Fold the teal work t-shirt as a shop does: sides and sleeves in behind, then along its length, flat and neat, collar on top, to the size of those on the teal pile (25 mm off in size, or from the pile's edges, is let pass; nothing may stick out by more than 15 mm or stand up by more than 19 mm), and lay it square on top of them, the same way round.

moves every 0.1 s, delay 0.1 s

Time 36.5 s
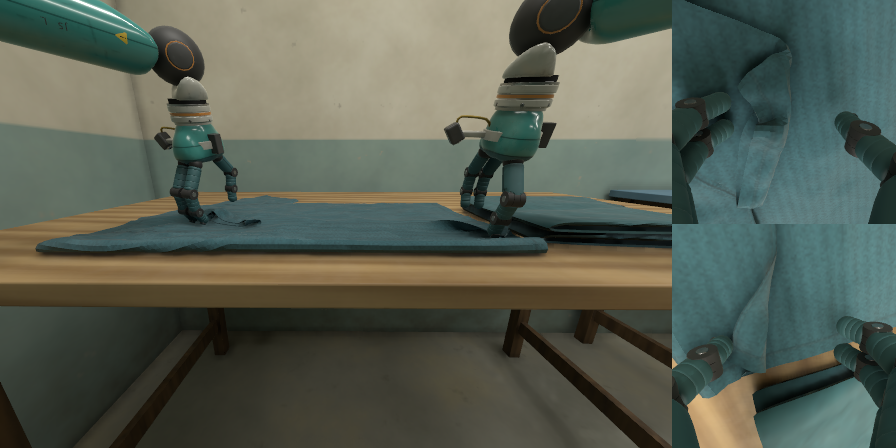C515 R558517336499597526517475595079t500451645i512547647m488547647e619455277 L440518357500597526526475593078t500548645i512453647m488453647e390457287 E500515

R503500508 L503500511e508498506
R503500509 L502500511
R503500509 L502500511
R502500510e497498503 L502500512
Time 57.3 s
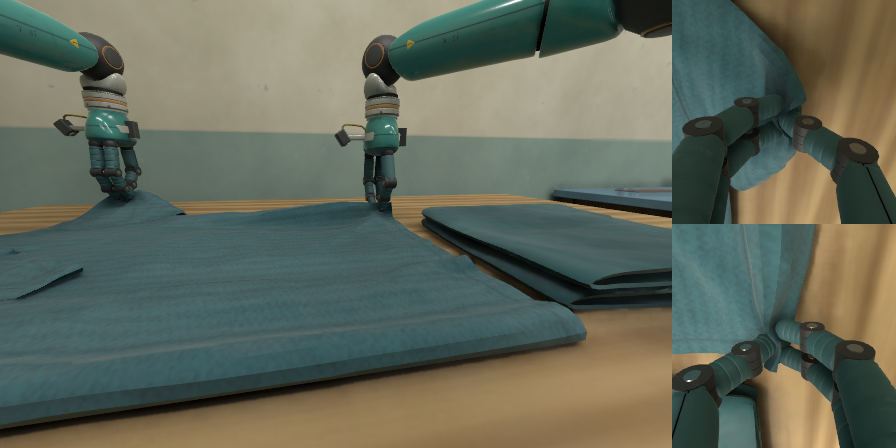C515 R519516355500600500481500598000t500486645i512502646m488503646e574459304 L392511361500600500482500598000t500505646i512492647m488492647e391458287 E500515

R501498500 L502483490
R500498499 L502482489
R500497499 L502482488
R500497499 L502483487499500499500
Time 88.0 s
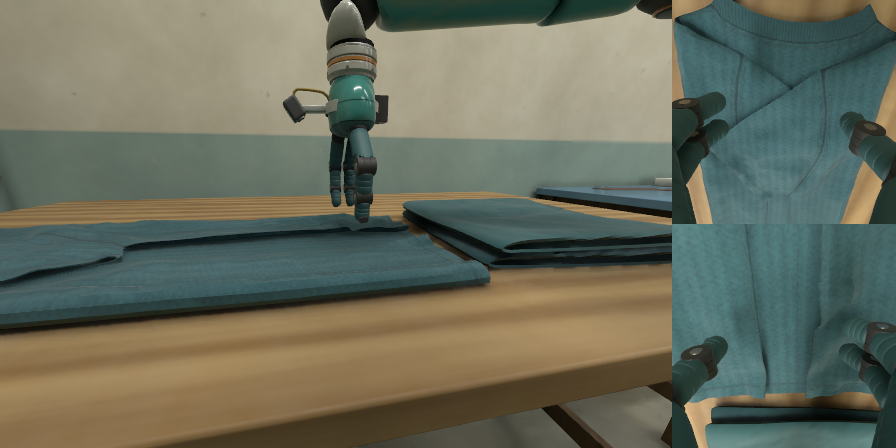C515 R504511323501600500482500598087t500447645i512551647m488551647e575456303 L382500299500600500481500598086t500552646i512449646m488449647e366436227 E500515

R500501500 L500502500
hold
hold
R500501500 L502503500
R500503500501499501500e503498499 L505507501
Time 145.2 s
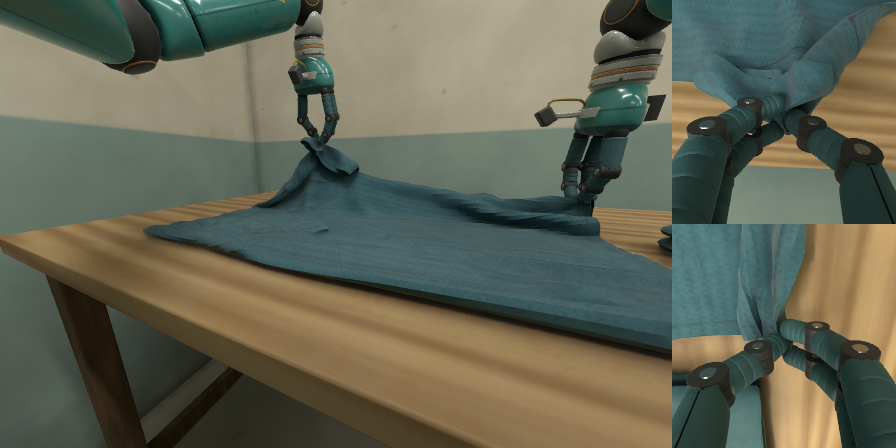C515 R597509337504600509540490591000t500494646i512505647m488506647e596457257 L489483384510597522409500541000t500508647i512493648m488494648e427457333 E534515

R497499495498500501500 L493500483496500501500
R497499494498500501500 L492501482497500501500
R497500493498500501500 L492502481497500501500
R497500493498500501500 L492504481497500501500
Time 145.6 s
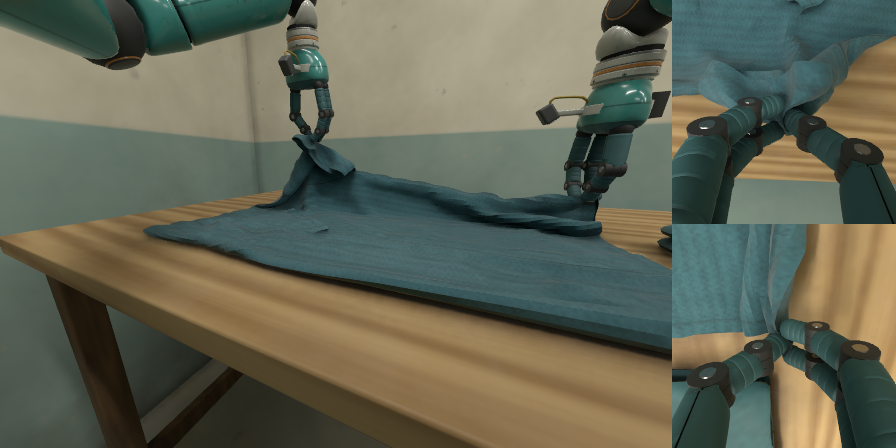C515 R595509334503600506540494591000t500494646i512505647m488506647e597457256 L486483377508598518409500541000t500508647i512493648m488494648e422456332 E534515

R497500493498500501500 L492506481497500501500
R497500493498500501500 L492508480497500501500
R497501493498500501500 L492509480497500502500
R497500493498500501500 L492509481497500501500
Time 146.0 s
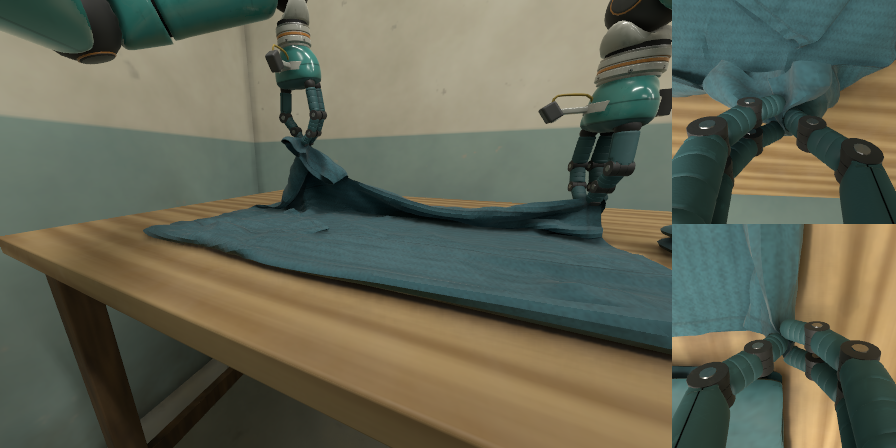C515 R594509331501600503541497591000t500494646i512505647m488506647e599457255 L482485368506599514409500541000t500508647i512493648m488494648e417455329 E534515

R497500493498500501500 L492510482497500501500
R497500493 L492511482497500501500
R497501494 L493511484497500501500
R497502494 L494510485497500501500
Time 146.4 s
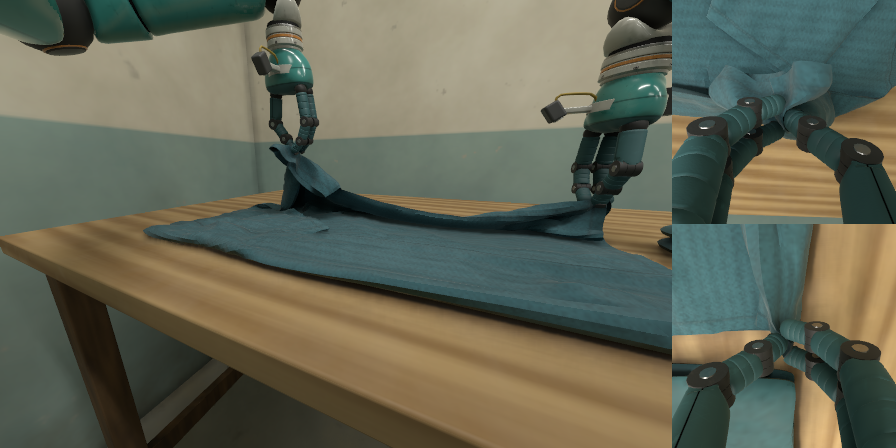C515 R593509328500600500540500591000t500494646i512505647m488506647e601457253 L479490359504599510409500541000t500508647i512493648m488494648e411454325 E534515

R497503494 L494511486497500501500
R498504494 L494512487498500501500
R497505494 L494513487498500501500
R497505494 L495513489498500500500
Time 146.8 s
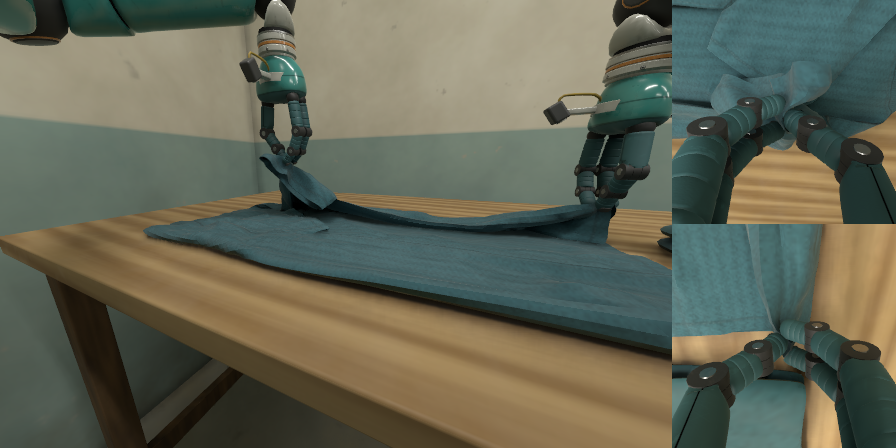C515 R592510325500600500540500591000t500494646i512505647m488506647e603458251 L476495353503600506409500541000t500508647i512493648m488494648e407453323 E534515

R498505495 L496514490498500500500
R498505496 L496514490498500501500
R498505496 L496514490498500501500
R499505496 L496515491
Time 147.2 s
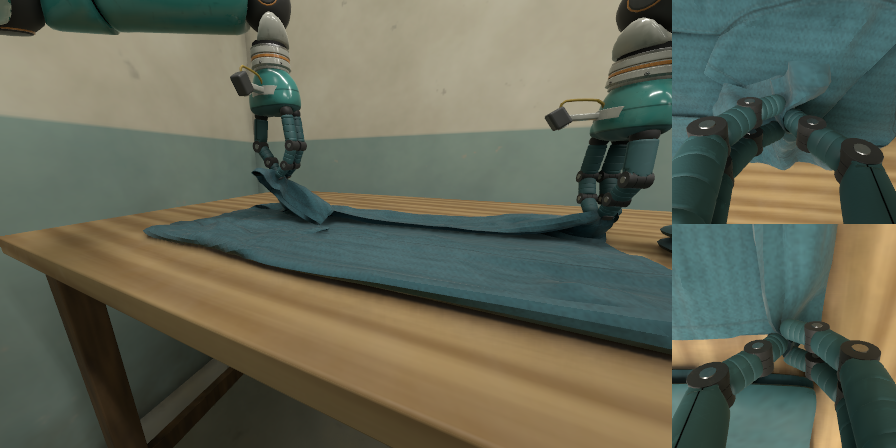C515 R590512323500600500540500591000t500494646i512505647m488506647e605459249 L474501348502600504409500541000t500508647i512493648m488494648e404451320 E534515

R499505497 L497514492499500500500
R499505498 L497514493498500500500
R499505498 L497513494
R499504498 L497513495499500501500
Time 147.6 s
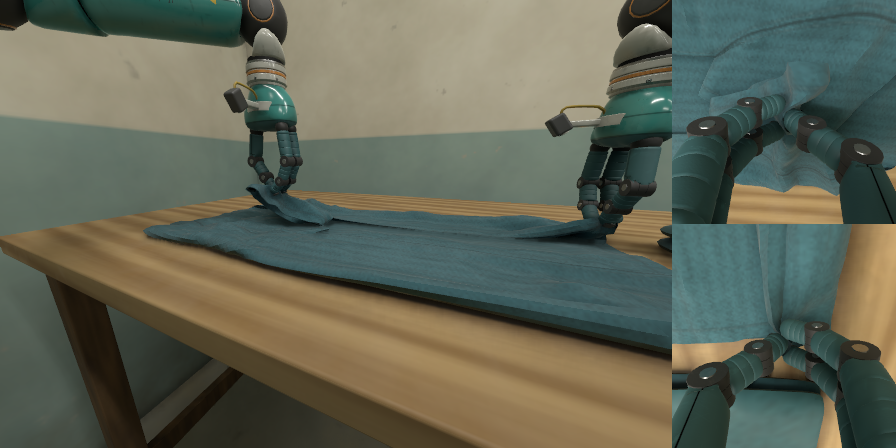C515 R590515322500600500540500591000t500494646i512505647m488506647e606460248 L473507345501600501409501541000t500508647i512493648m488494648e402451318 E534515

R500504499 L498512495
R500504499 L499511495499500500500
R500504499 L498510496499500500500
hold
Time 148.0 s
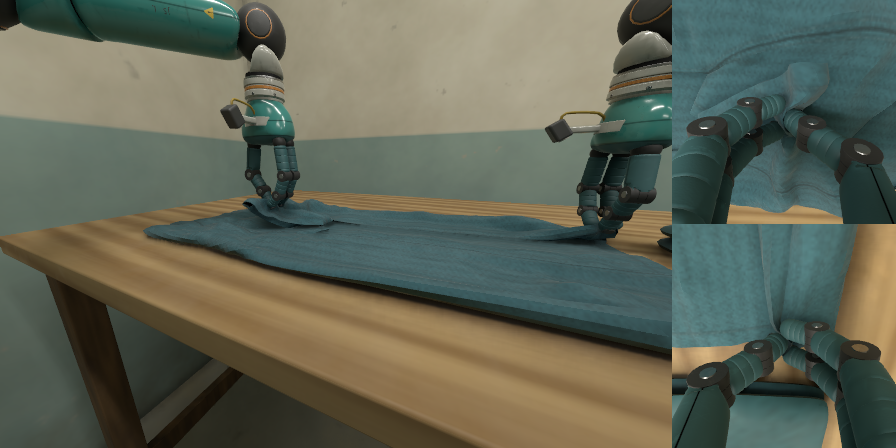C515 R590516321500600500541500591000t500494646i512505647m488506647e607461248 L472513342500600500409500540000t500508647i512493648m488494648e401451318 E534515

L500501499
hold
L500500500
R499500500
R499501498 L499501498
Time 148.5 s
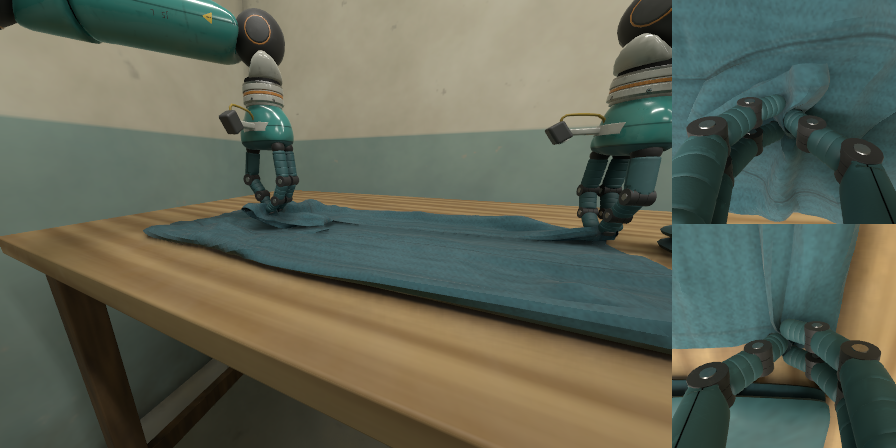C515 R590517321500600500541500591000t500494646i512505647m488506647e607461248 L471514342500600500409501541000t500508647i512493648m488494647e401451318 E534515

R498501496 L499501497500500501500
R498501495 L499501495
R498501494 L499501494
R497501494 L498502494
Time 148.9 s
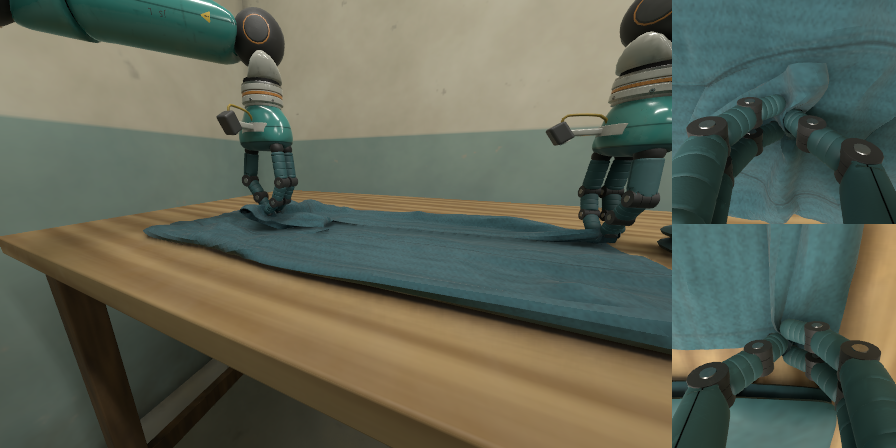C515 R589517319500600500540500591000t500494646i512505647m488506647e608461247 L471514340500600500409500541000t500508647i512493648m488494647e401451317 E534515

R497501493 L498502494
R497501493 L498501494
R497501494 L498501494
R497501495 L499501494
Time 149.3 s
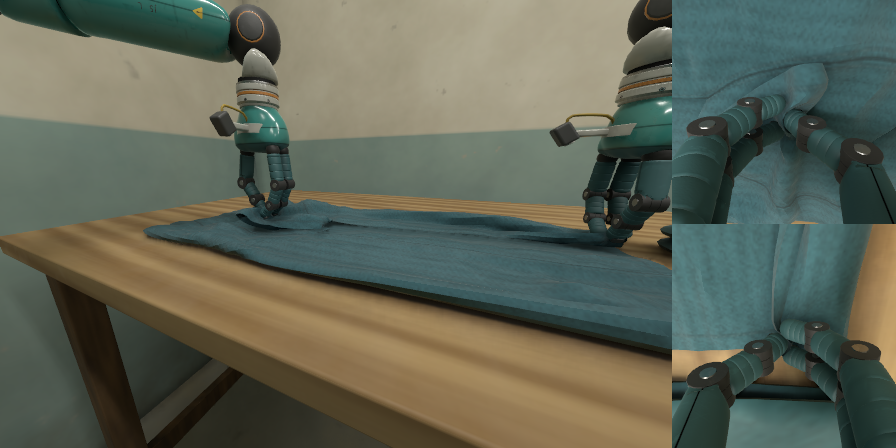C515 R588518316500600500541500591000t500494646i512505647m488506647e610461245 L470515338499600500409500541000t500508647i512493648m488494647e400449316 E534515

R498500496 L499501496
R499500498
L500500499
hold
L500500500
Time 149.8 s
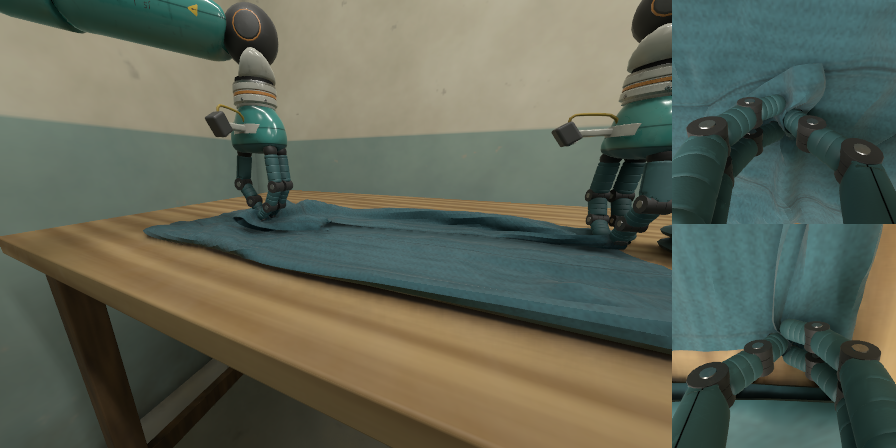C515 R587518315500600500541500591000t500494646i512505647m488506647e611461244 L470516336499600500409500541000t500508647i512493648m488494647e399448315 E534515

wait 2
R500501500 L499502500
R500502499499500500500 L498504499501500499500
R500504499 L498505498
R500504499 L497506498
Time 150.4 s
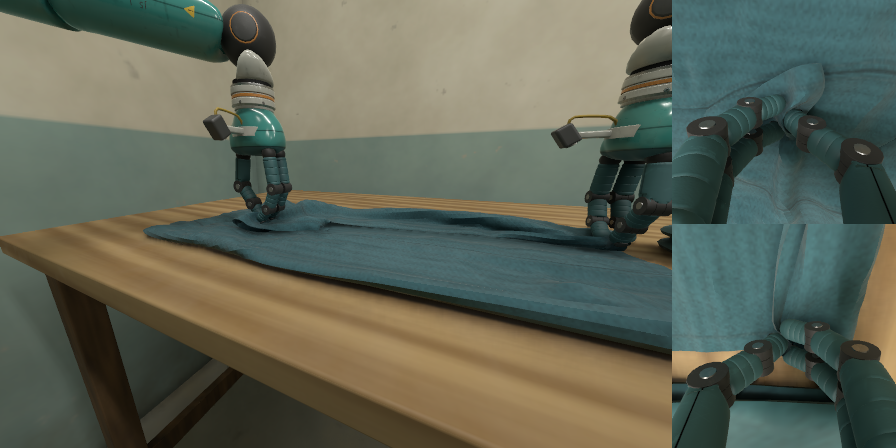C515 R587519314500600499541500591000t500494646i512505647m488506647e611461244 L469517336500600501409500541000t500508647i512493648m488494647e399448314 E534515

R501504499 L497506499
R501503499 L498505499
hold
L499501500
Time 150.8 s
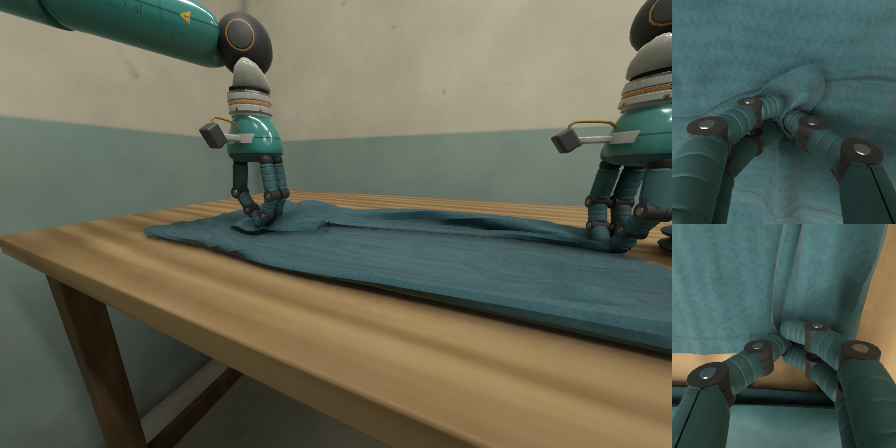C515 R587520314500600499541501591000t500494646i512506647m488506647e611462244 L469519335500600501409500541000t500508647i512493648m488494647e398447314 E534515

hold
hold
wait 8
R499501498t500514493i500489495m500490496 Lt500485492i500513494m500511494
R499501497501500501500t500504496i500498497m500498498 L500501500499500500500t500495496i500504497m500502497
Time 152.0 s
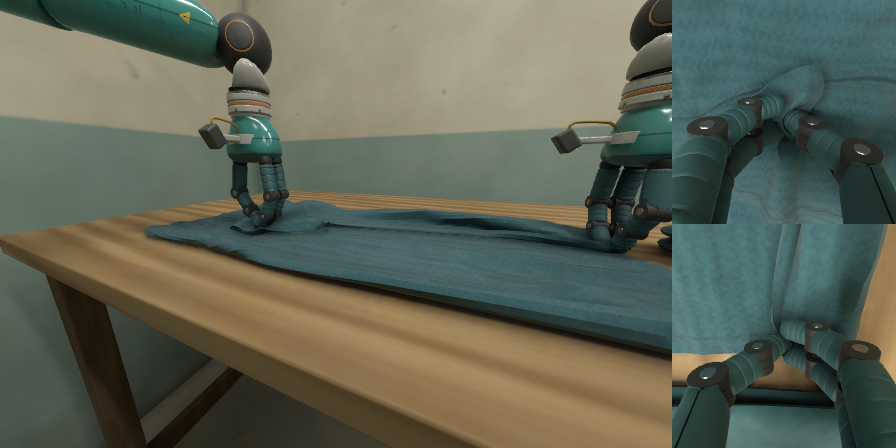C515 R587520314500600499541501591000t500494646i512506647m488506647e611462244 L468519335500600501409500541000t500508647i512493648m488494647e398447314 E534515

R499501497t500488499i500513500m500512500 Lt500511499i500489499m500488499
R499500498t500479500i500519500m500519500 Lt500520499i500482499m500481500
R499500498t500476501i500522501m500522501 Lt500522500i500478500m500479501
R499500497t500485500i500514500m500514500 Lt500513500i500486500m500487500
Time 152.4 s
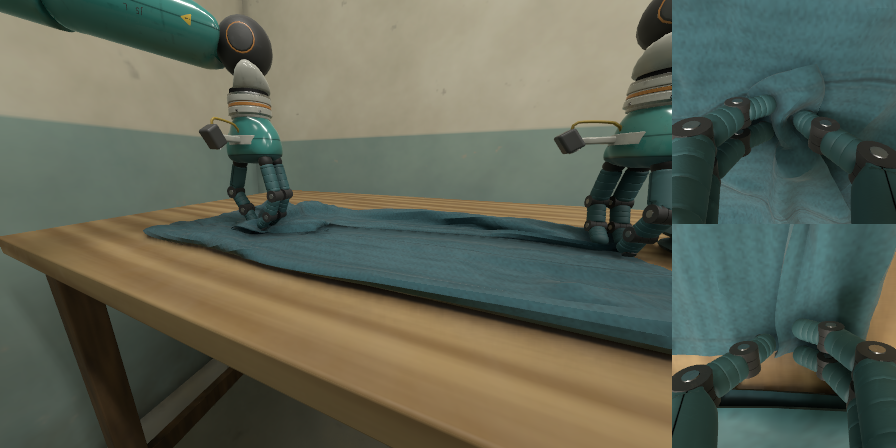C515 R586520313499600500541500591021t500481645i512518647m488518647e612463242 L468519335500600500409500541021t500520645i512482646m488481647e398447314 E534515

R499500497t500494500 Lm500494500
R499500498i500502500m500502500 L501501500
R499500498
R499500497
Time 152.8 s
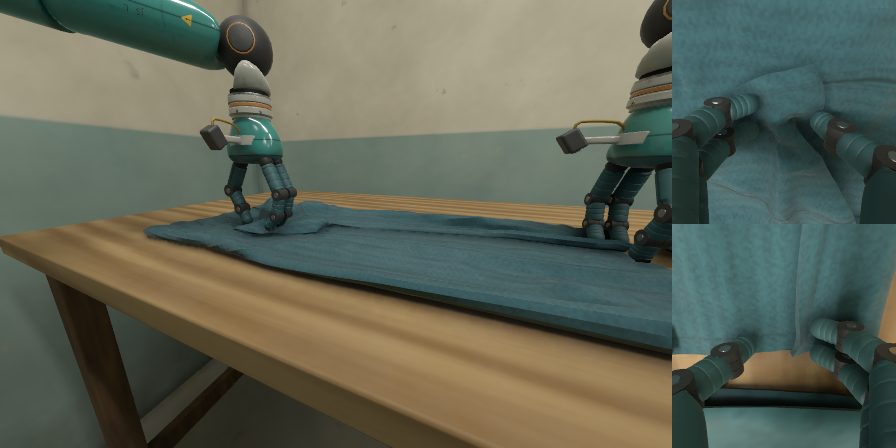C515 R586521312499600500541500591040t500471646i512528647m488528647e613463242 L469519335500600500409500541039t500529645i512472646m488473647e398447314 E534515

R499500497
R499501497 L500500499
R499501498
R499500498
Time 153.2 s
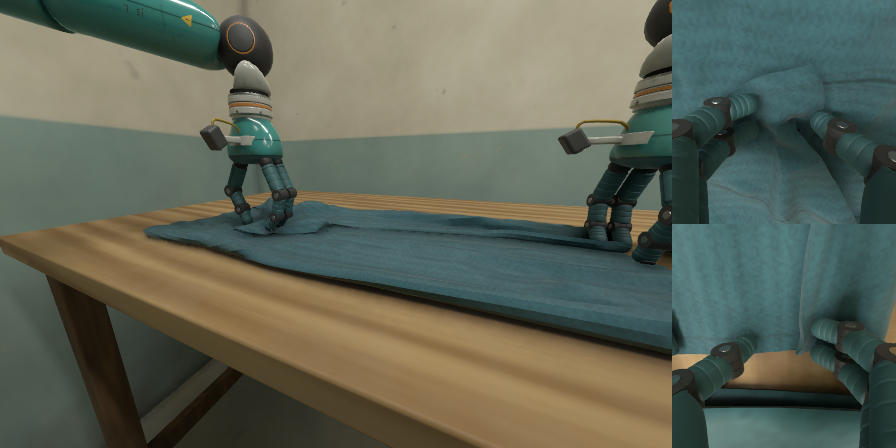C515 R586521310499600500541500591041t500471646i512528647m488528647e613463241 L469519335500600500409500541039t500529645i512472646m488473647e398447314 E534515

R499497498 L500495500500501500500
R500494499 L500489500500503500500
R500492500 L500487500500505500500
R500491500 L500487500500505500500
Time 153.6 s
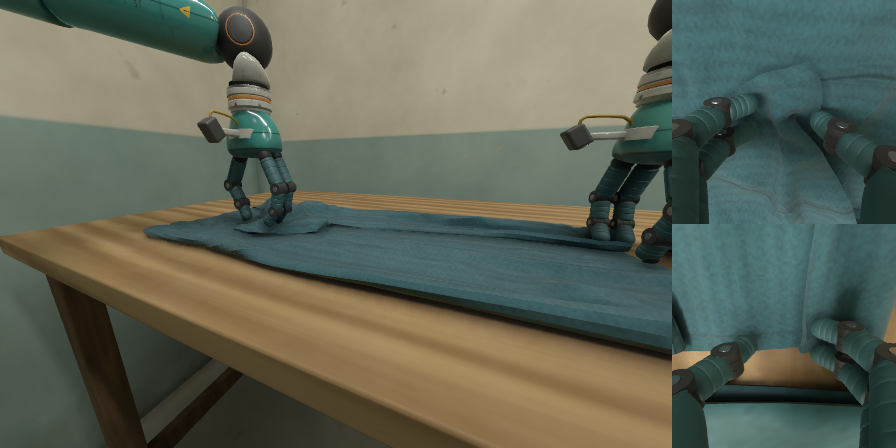C515 R585519310499600500541500591041t500471646i512528647m488528647e614462240 L468517335500600500410500543039t500529645i512472646m488473647e398447313 E534515

R500491500 L500486501500505500500
R499491500 L500486501500506500500
R499491500 L500487500500507500500
R499491500 L500487500500507500500
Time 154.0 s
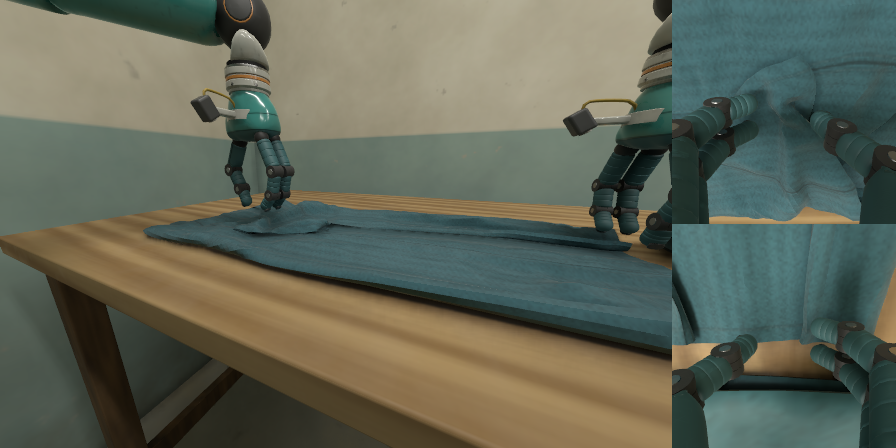C515 R585515310499600500541500591041t500471646i512528647m488528647e614460240 L468511335500600500414500551039t500529645i512472646m488473647e398445313 E534515

R500490500 L500487501500508500500
R499490500 L500487502500509500500
R499490500 L499486503500510500500
R498490499 L499486503500510500500
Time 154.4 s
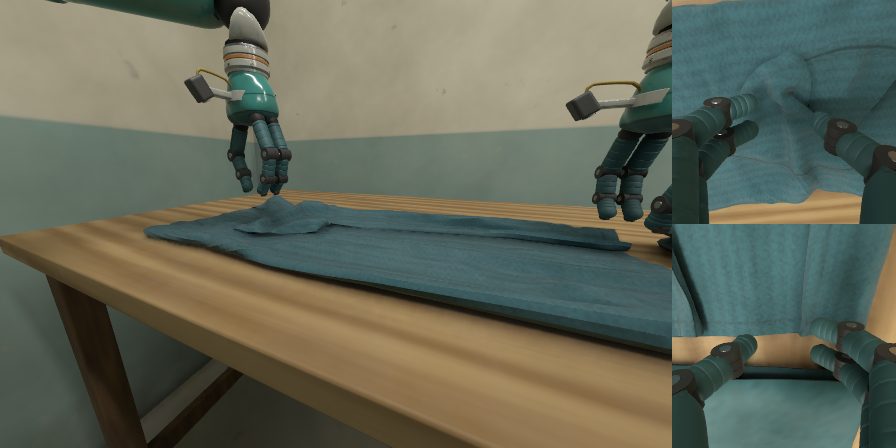C515 R585511310499600500541500591041t500471646i512528647m488528647e613458240 L468505335500600500421500562039t500529645i512472646m488473647e397444312 E534515

R498490499 L499487504500511501500
R497490500 L499487504500512500500
R497490501 L498487504500512500500
R496490500 L498487505500513500500
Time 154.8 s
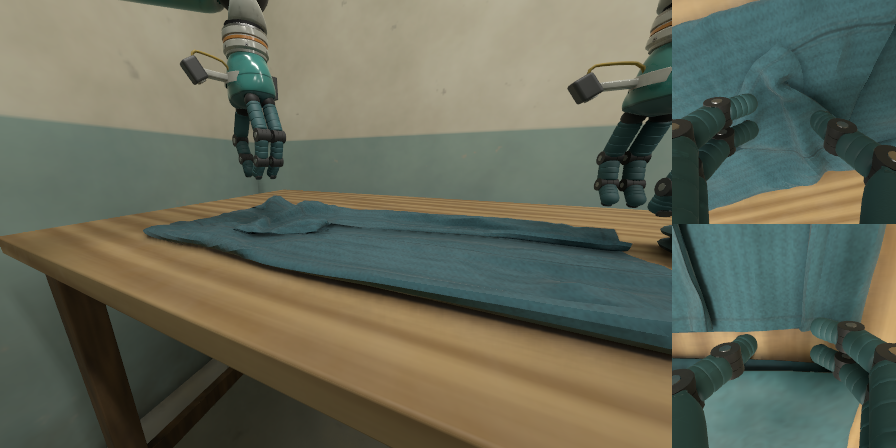C515 R584506310499600500541500591041t500471646i512528647m488528647e613456240 L468499337500600500433500575039t500529645i512472646m488473647e398444312 E534515

R495490500 L498487505500514500500
R494490501 L498487506500514500500
R493490501 L498487506500514500500
R493490500e497491503 L498488506500514500500
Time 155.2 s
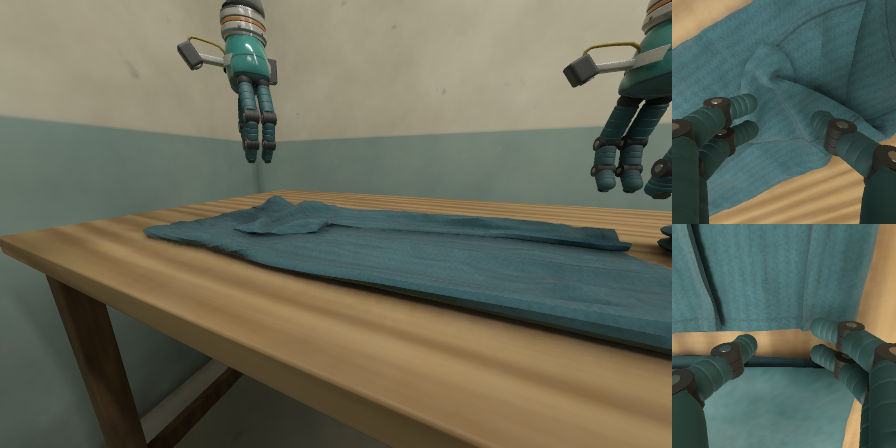C515 R581502310499600500540500591041t500471646i512528647m488528647e612454242 L467493340500600500450500587039t500529645i512472646m488473647e398444312 E534515

R493490500 L498488505500514500500
R492491501 L498488505500514500500
R491493501 L498489505500514501500
R491492501 L499489505500515500500
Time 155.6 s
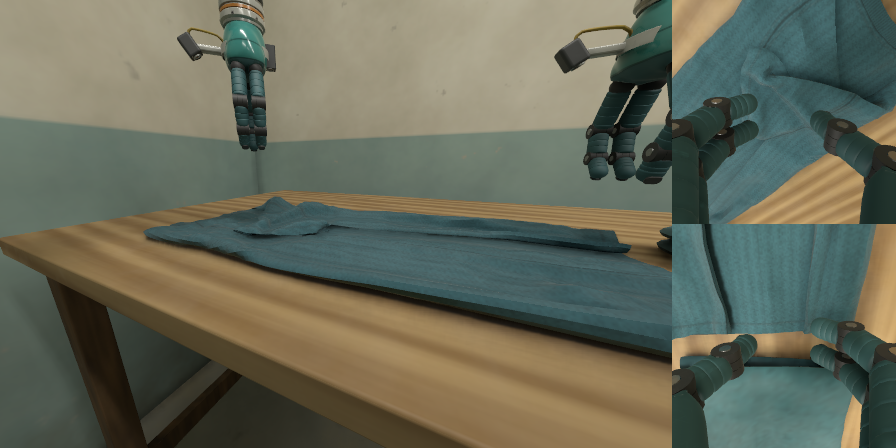C515 R578498310499600500540500591041t500471646i512528647m488528647e610451243 L466488342500600500470500595039t500529645i512472646m488473647e398444313 E534515

R491491501 L499489505500515500500
R491492501 L498489505500515500500
R491493501 L498489505500516500500
R491493500 L498489506500516500500
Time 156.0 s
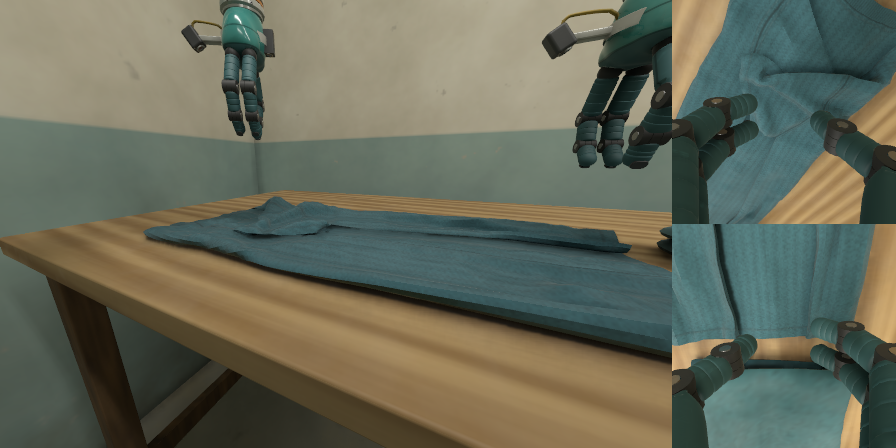C515 R574495310499600500540500591041t500471646i512528647m488528647e608449244 L465483344500600499493500600039t500529645i512472646m488473647e400445315 E534515

R491494500 L498490506500516500500
R491494501 L498491505500516500500
R491495501 L498491505500516500500
R492495501 L498491505501516500500
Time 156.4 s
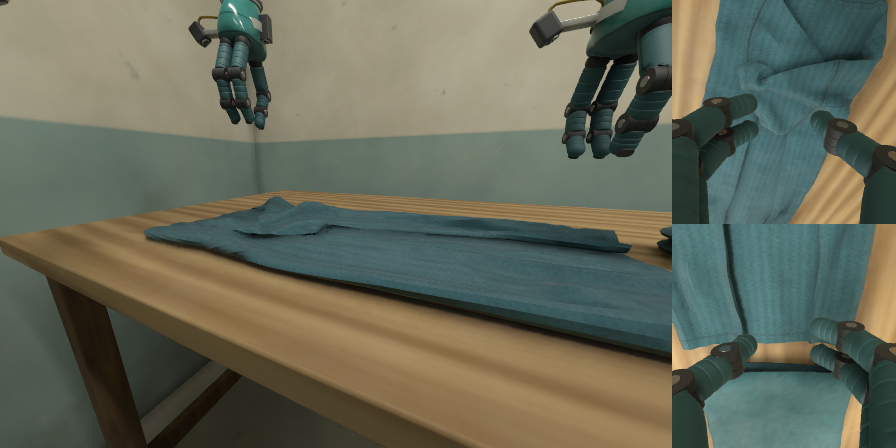C515 R570492310499600500540500591041t500471646i512528647m488528647e606448246 L464479346500600499518501598039t500529645i512472646m488473647e401447316 E534515

R492496501 L498492505501516500500e504499502
R493496501 L498492505500515500500e504499502
L499495503500509500500
hold
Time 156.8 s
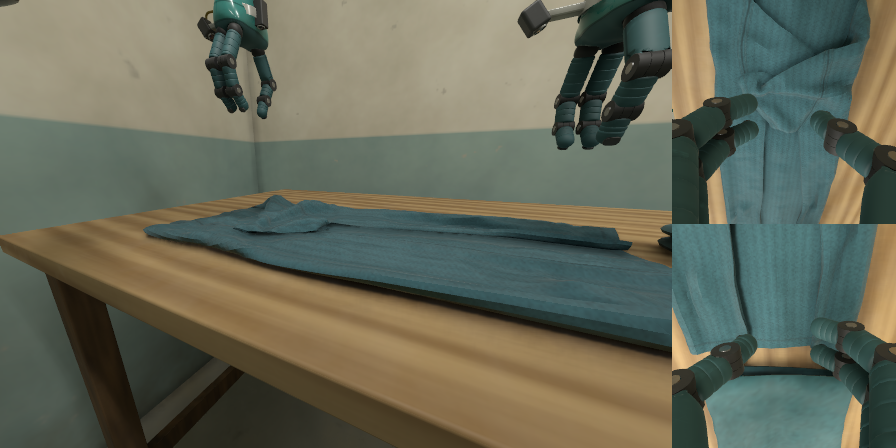C515 R567489311499600500540500592041t500471646i512528647m488528647e605447248 L463474349500600500540500592039t500529645i512472646m488473647e402446317 E534515

hold
L500500500
R500500500
hold
L498501503500498500500t500508500i500492500m500491500
L494503507500495500500t500517500i500483500m500483500
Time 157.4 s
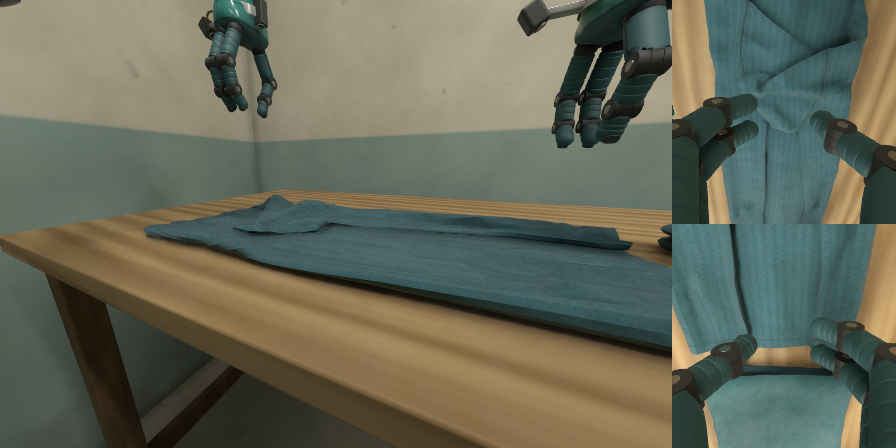C515 R567489311499600500540500591041t500471646i512528647m488528647e604446248 L463474349500600500540500592040t500529645i512472646m488472647e403446317 E534515

L491505511500492500500m500484500
L489507513500489500500
L489509514500488500500
L488510514500487500500
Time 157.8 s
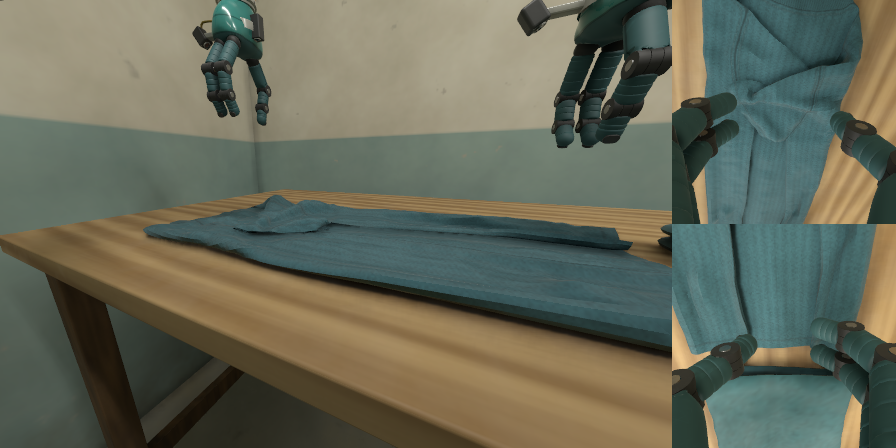C515 R567489311499600500540500591041t500471646i512528647m488528647e604446248 L460476353500600500530500596071t500545645i512457647m488457647e401446316 E534515

L489512514500487500500
L490513513500487500500
L492514511500488500500
L494516509500489501500
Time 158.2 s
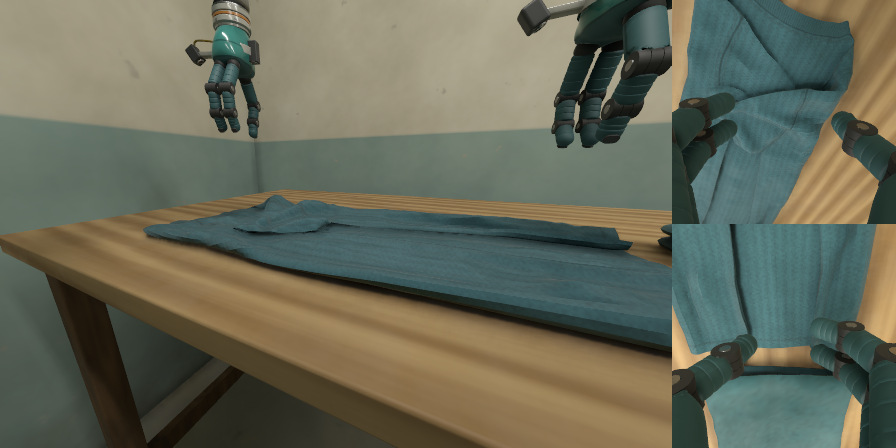C515 R567489311499600500540500591041t500471646i512528647m488528647e604446248 L455481359500600499510501599073t500546645i512456646m488455647e400445315 E534515

L496516507501491500500
L497515505501492500500
L498513503500493500500
L499511502500494500500
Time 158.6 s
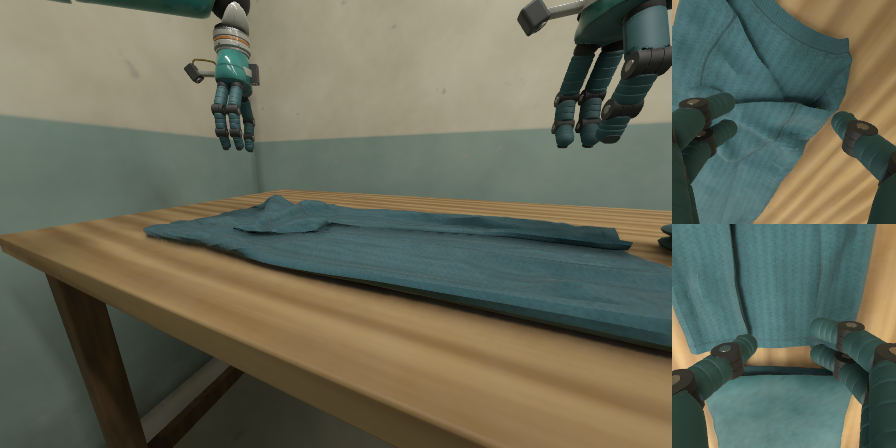C515 R567489311499600500540500591041t500471646i512528647m488528647e604446248 L453489362500600500494500600073t500546645i512456646m488455647e399445314 E534515

L500508502500496500500
hold
L500501500
hold
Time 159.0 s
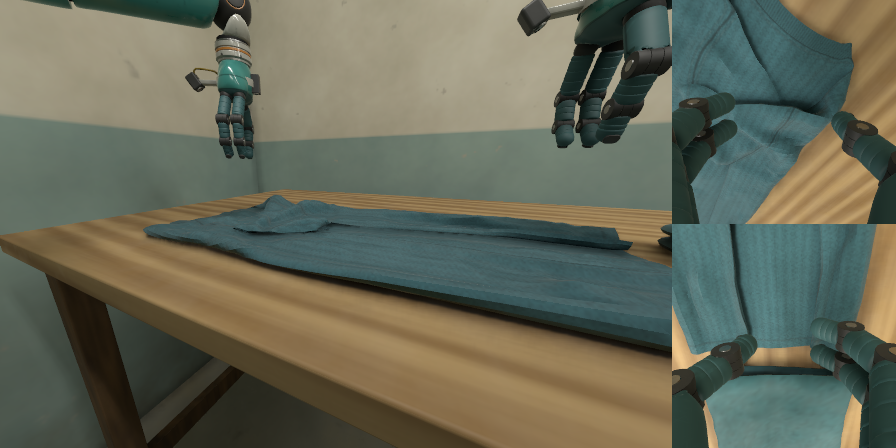C515 R567489311499600500540500591041t500471646i512528647m488528647e604446248 L453492363500600500489500599073t500546645i512456646m488455647e399445314 E534515

hold
L500504505504500500500
L500509510508500501500
L500511512508500501500
L500511512507501501500
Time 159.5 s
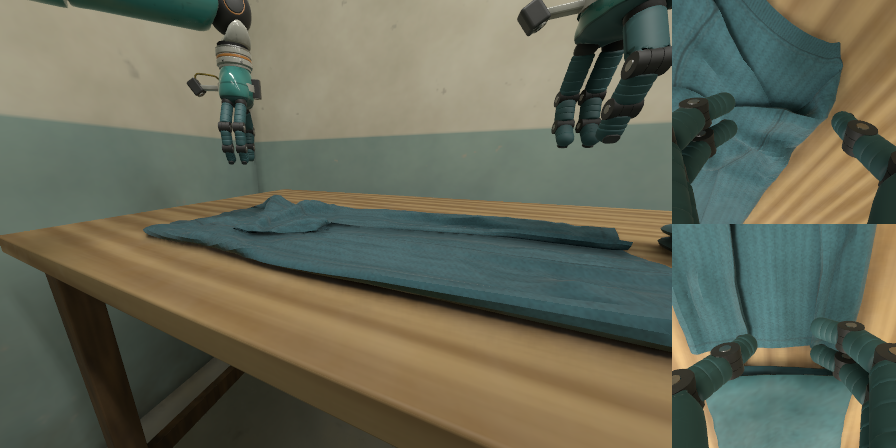C515 R567489311499600500540500591041t500471646i512528647m488528647e604446248 L453494365499600505489495599073t500546645i512455646m488455647e398445313 E534515

L500512511507501501500
L500513511507500500500
L500513511507500500500
L501513510506501501500
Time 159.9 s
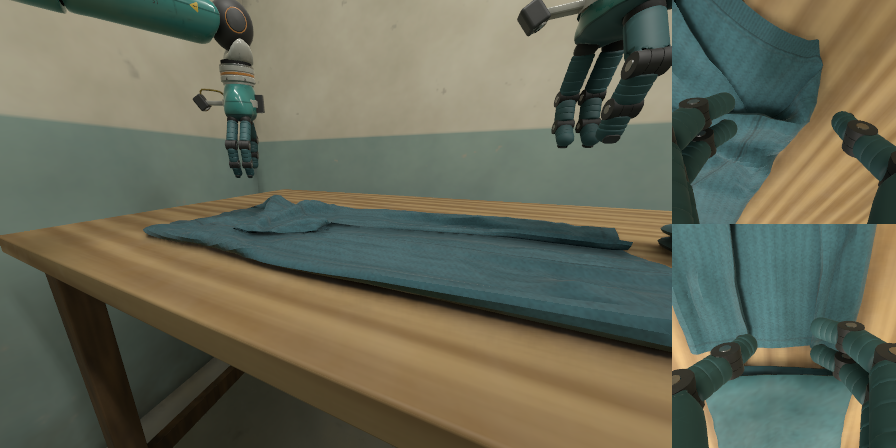C515 R567489311499600500540500591041t500471646i512528647m488528647e604446248 L453499371498599517490483598073t500546645i512455646m488455647e398445313 E534515

L501514509505501501500
L501515510504500500500
L501515510503500500500
L501515509502501500500
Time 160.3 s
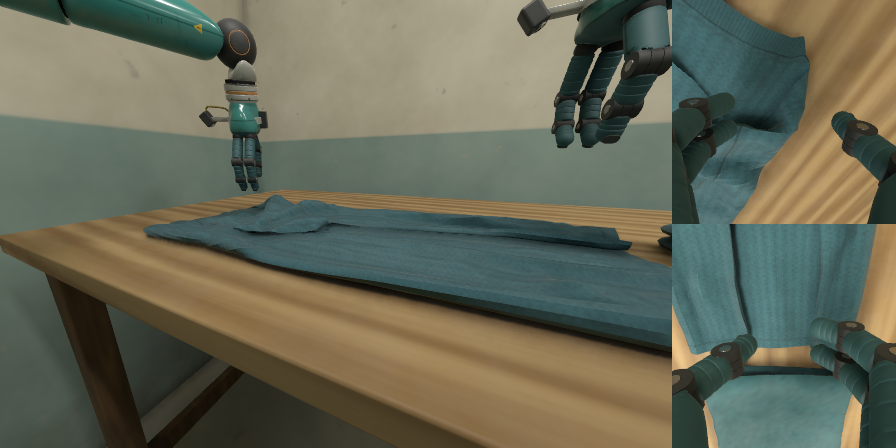C515 R567489311499600500540500591041t500471646i512528647m488528647e604446248 L453506376497597524491476597073t500546645i512455646m488455647e398446313 E534515

L501516508502500500500
L501517508501500500500
L502518507
L502518507
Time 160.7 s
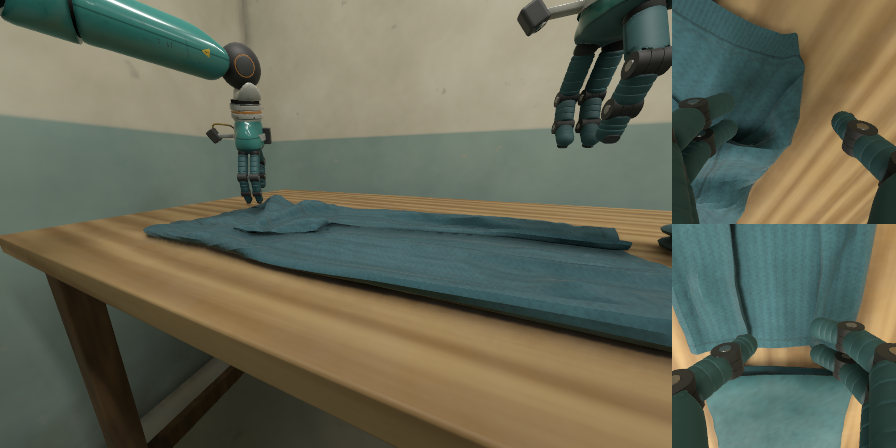C515 R567489311499600500540500591041t500471646i512528647m488528647e604446248 L454513380498597526491474596073t500546645i512455646m488455647e399449315 E534515

L501513510
L502507514
L502503518
L501501520
